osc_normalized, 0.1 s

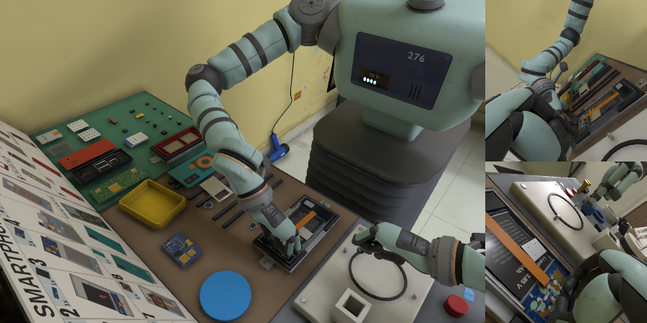R 491 6 12, 0 3 -100, 0 100 3, 3, tips 15 28 90, 15 51 91, 5 37 62. L 437 135 81, 2 -44 -90, -16 88 -44, 0, tips 18 -37 67, 15 -40 105, 5 -37 62. Base. Camera 804 197 537, -56 -52 -64, -69 73 1

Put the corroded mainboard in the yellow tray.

[0.000, 0.000, 0.000, 0.000, 0.000, 0.000, 1.00, 0.000, 0.000, 0.000, 0.000, 0.000, 0.000, 0.000, 0.000, 0.000, 0.000, 0.000, 0.000, 0.000, 0.000, 0.000, 1.00, 0.000, 0.000, 0.000, 0.000, 0.000, 0.000, 0.000, 0.000, 0.000, 0.000, 0.000, 0.000]
